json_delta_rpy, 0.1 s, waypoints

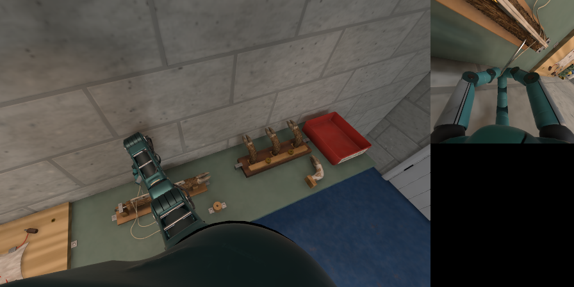R 357 439 103, -30 44 -85, -58 63 53, 4, tips 0 -12 153, 9 5 152, -7 4 153. Base. Head 17 54. Camera 100 21 860, 56 17 -81, 30 -96 0

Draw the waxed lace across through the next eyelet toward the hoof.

{"arm": {"position": {"x": 1.8, "y": -2.4, "z": -0.1}, "rotation": {"roll": 0.0, "pitch": 0.0, "yaw": -0.2}, "grip": 0.00, "thumb": {"thumb_x": 0.0, "thumb_y": 5.6, "thumb_z": -2.7}, "index": {"index_x": -0.5, "index_y": -0.3, "index_z": -0.3}, "middle": {"middle_x": 3.5, "middle_y": -1.7, "middle_z": -1.5}}, "base": {"forward": 1.1, "left": 0.0, "turn_left": 0.0}, "head": {"pan": -0.5, "tilt": 0.1}}
